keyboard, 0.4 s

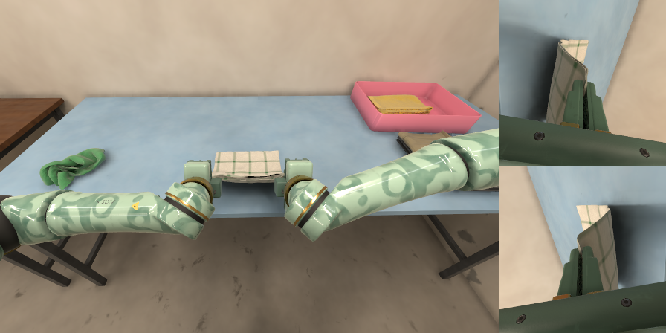R 97 383 353, -1 54 84, 1 84 -54, 3. L -107 388 353, -3 54 84, -1 -84 54, 3. Base. Head 0 45. Camera 545, 0 71 71, 100 0 0

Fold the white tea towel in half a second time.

R> r60 w1 k5 x2 L> d1 r60 w1 k5 x2
